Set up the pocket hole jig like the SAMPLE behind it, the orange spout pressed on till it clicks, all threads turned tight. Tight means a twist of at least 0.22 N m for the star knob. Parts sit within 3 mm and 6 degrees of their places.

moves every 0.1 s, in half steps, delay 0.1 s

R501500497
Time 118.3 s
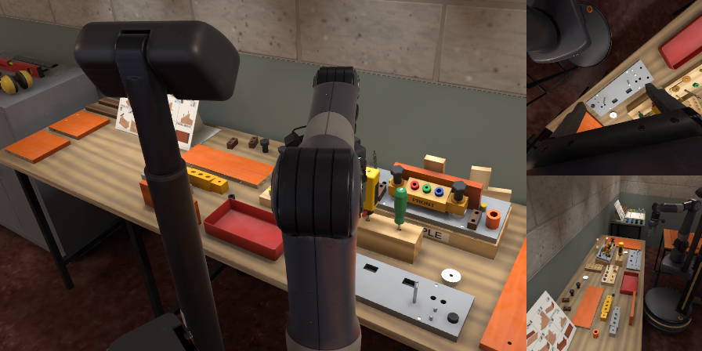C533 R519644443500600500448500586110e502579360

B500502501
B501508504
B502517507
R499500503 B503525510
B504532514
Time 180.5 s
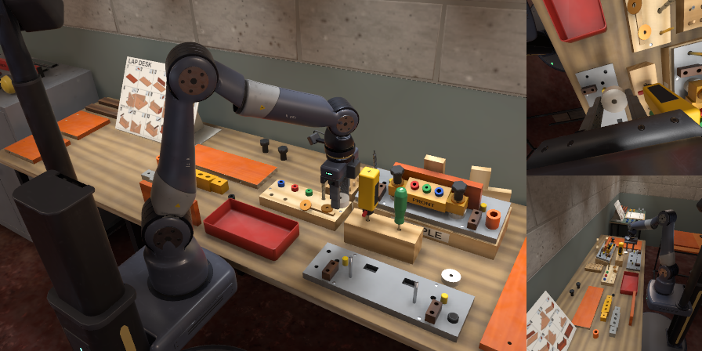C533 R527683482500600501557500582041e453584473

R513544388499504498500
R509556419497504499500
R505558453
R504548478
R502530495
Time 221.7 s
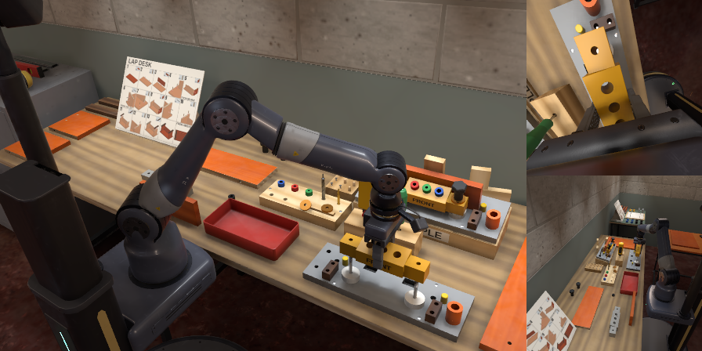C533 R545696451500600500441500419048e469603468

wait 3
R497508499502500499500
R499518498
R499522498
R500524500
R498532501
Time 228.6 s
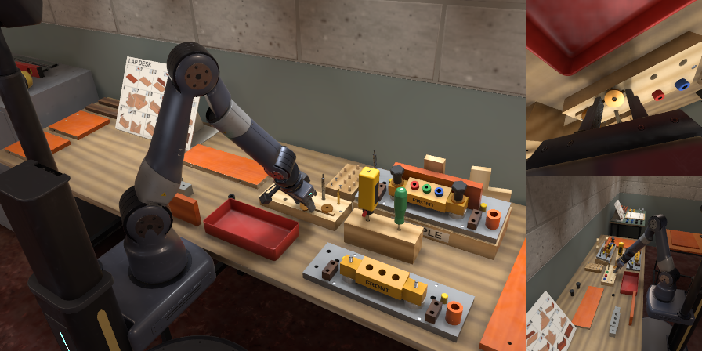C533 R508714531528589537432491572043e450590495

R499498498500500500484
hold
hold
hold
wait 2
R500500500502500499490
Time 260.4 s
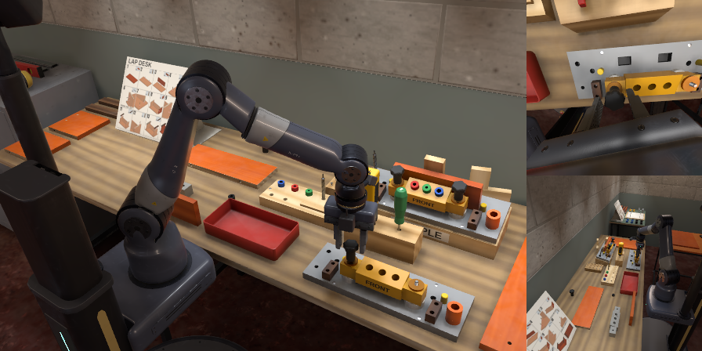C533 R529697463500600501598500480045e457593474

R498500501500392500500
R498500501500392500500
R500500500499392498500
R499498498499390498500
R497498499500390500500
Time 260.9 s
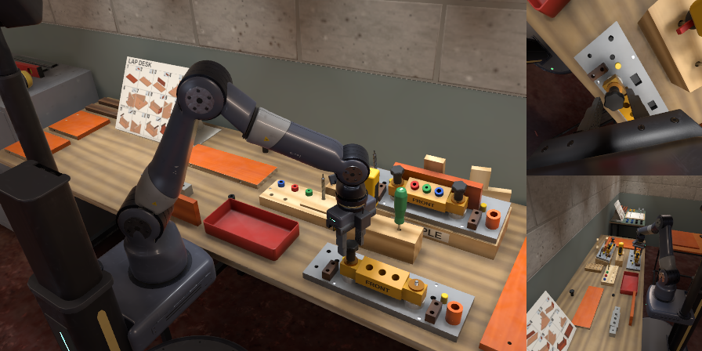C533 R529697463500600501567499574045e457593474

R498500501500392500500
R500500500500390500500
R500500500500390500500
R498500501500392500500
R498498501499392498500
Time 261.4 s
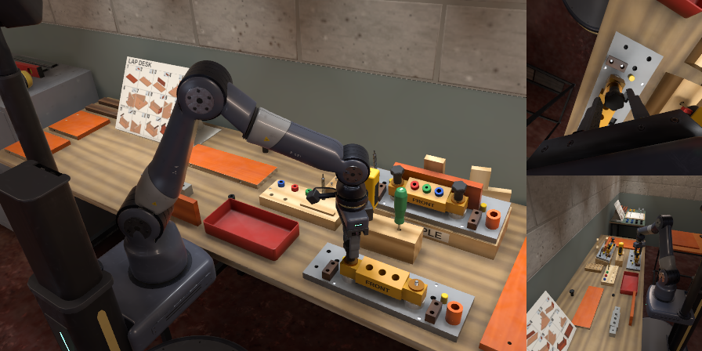C533 R529697463499600501471499596045e458594474

R498498501499390498500
R500498500500390500500
R500500500500390500500
R500500500500390500500
R497500499499390498500
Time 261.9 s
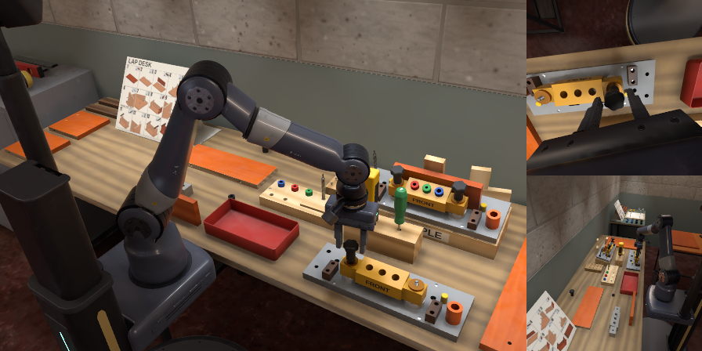C533 R529697463499600500403499523045e458594474

R498498501499392498500
R498498501500392500500
R500500500500390500500
R500500500500390500500
R500498500500400500485
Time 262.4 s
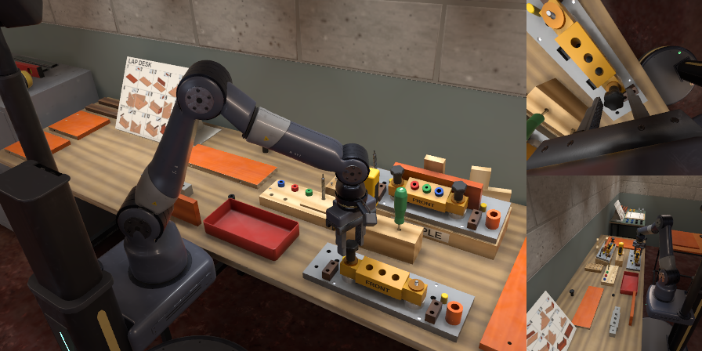C533 R529697463500600500430500429045e458594474

R498498501499436498500
R498500501499478498500
hold
R497500499501500502493
hold
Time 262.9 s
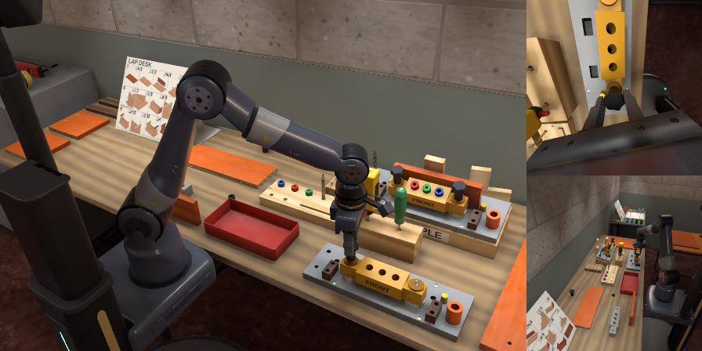C533 R529697463500600500462500407034e457593474

hold
R498500501500546500500
R498500501500592500500
R498500501500610500500
R497500499500610500500
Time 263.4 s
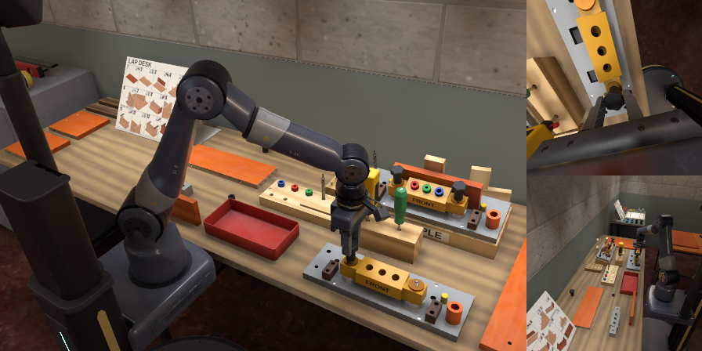C533 R529697463500600500426500432034e457593474

R497500499500610500500
R498500501500608500500
R498500501500610500500
R498500501502610499500
R498500501503610501500
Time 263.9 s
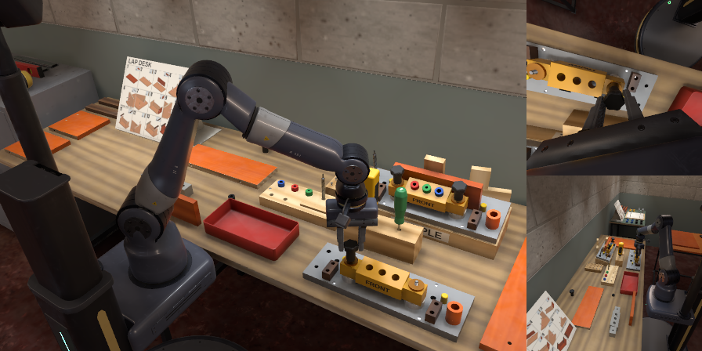C533 R529697463500600500404500530034e457593474

R498500501501608502500
R498500501500610500500
R498500501501608502500
R498500501501610502500
R498500501500608500500
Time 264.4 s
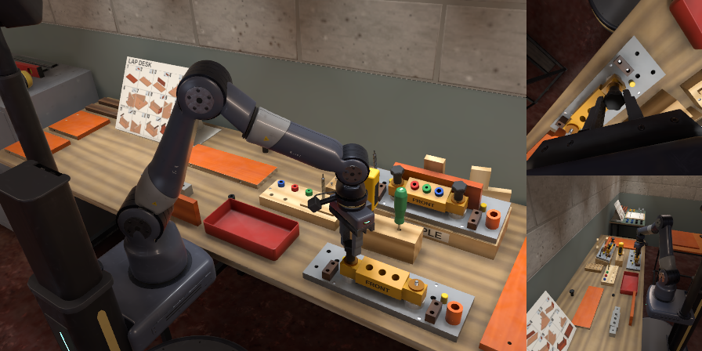C533 R529697463500600500476500597034e458594474

R498500501502610499500
R498500501503608501500
R498500501503608501500
R498500501502608499500
R498500501502610499500
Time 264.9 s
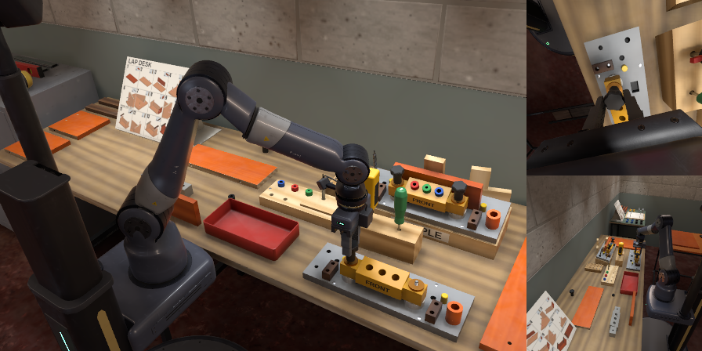C533 R529697463500600500571500570034e457593474

R498500501502610499500
R498500501502610499500
R498500501502608499500
R497500499502610499500
R497500499502612499500
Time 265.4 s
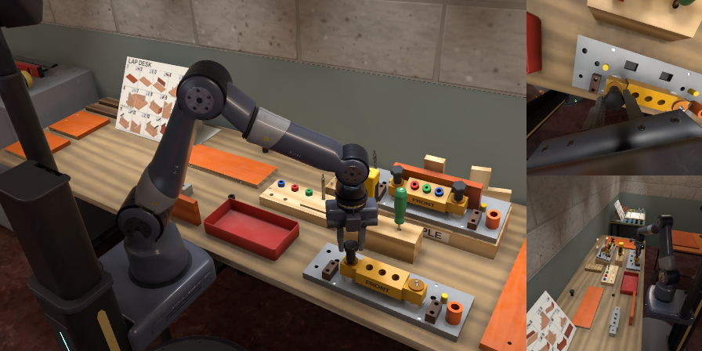C533 R529697463500600500597500474034e457593474

R497500499500608500500
R497500499500608500500
R497500499500610500500
R497500499501602502511
R497500499501562502500
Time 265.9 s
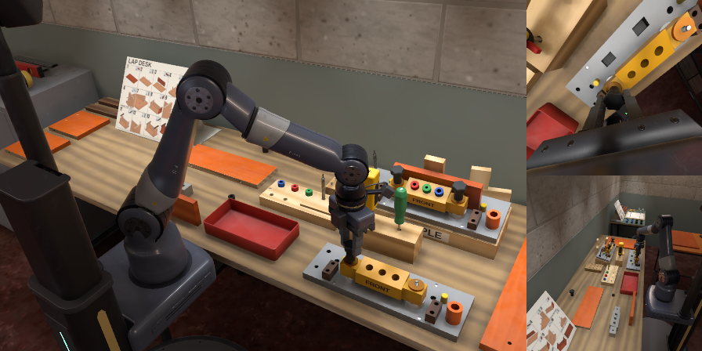C533 R529697463501600500528500404034e457593474

R500500500500524500500
R500498500
hold
hold
hold
R500500500500454500500
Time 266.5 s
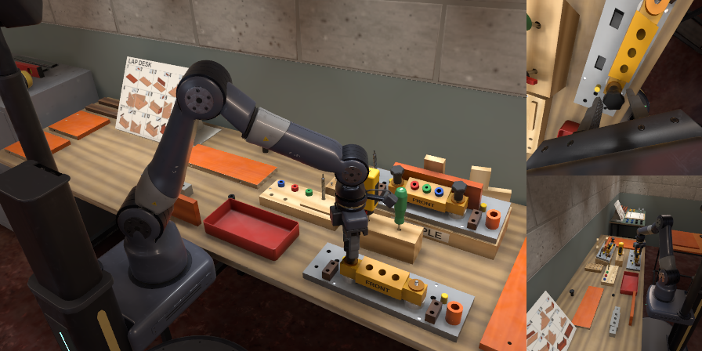C533 R529697463500600500509500400045e457593474

R500500500500408500500
R498498501500390500500
R498498501499392498500
R498500501499392498500
R500500500500390500500
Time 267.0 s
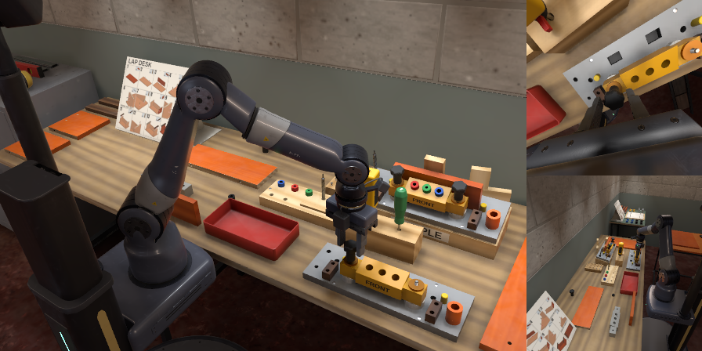C533 R529697463500600500581500441045e457593474

R500498500500390500500
R498498501500390500500
R498500501500392500500
R500500500500392500500
R500500500500392500500
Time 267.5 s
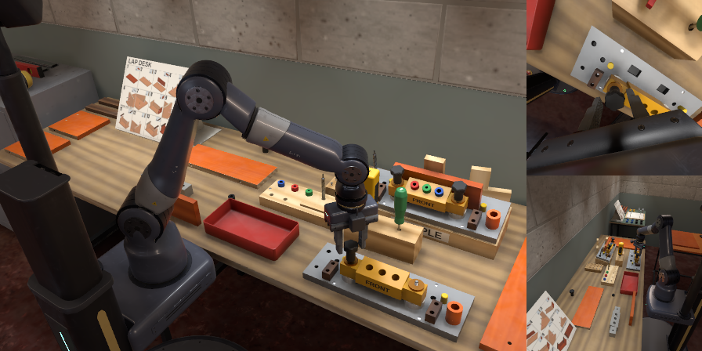C533 R529697463500600501591500541045e458594474

R498498501500392500500
R498498501500390500500
R499498498500392500500
R499500498500392500500
R498500501499392498500
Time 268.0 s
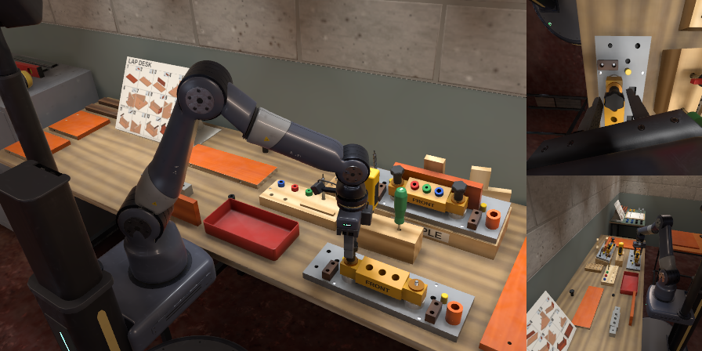C533 R529697463499600501512500599045e458594474

R498500501501390497500
R500498500500390500500
R500500500500392500500
R498500501500392500500
R497500499499390498500
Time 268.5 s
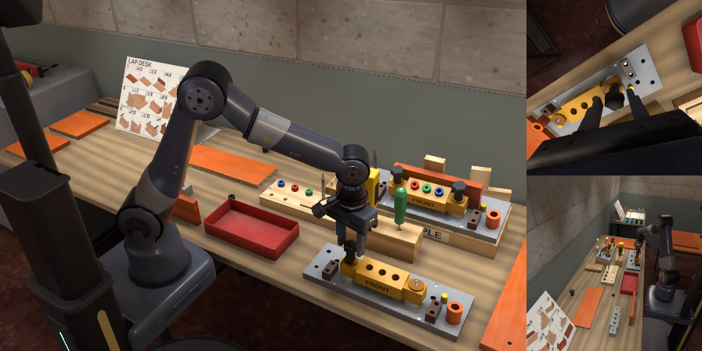C533 R529697463500600501421499561045e458594474

R500498500499390498500
R500498500500390500500
R498500501500390500500
R498500501499390498500
R500498500499392498500
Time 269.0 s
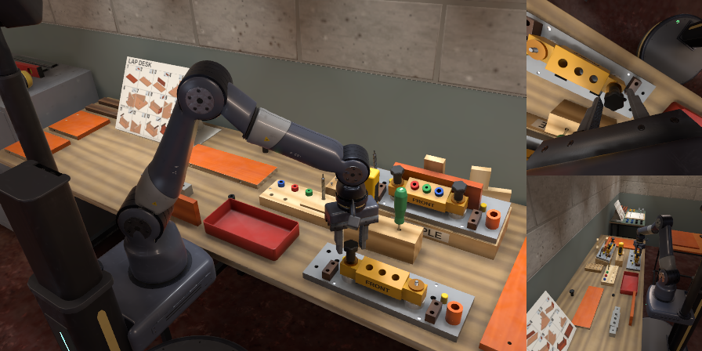C533 R529697463500600500407500462045e457593474

R500498500500392500500
R498500501500400500500
R498500501500438500500
R500498500500476500500
hold
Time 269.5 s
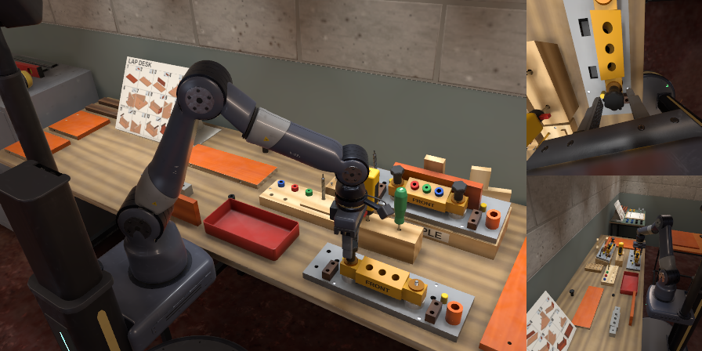C533 R529697463500600500462500408045e458594474

R497500499500500500485
hold
hold
R500498500500502500493
hold
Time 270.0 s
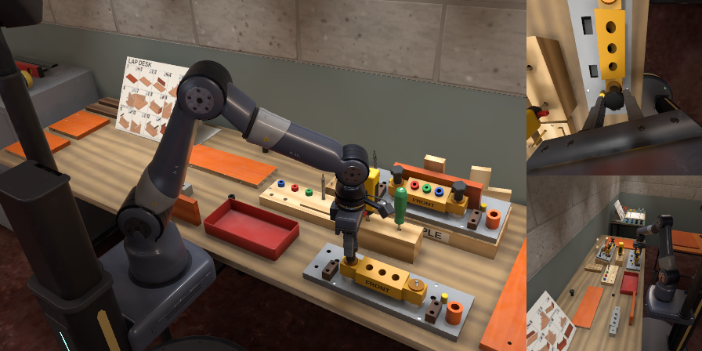C533 R529697463500600500462500407034e458594474

hold
R500498500500546500500
R499498498500592500500
R499498498500608500500
R499498498500608500500
